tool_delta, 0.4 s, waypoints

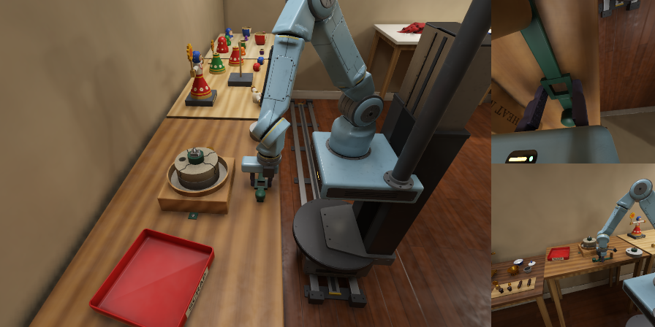R 59 545 565, -1 100 -1, 100 1 -9, 39. Base. Camera 557, -1 64 77, 100 2 0

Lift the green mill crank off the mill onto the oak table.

R500500500500500500515
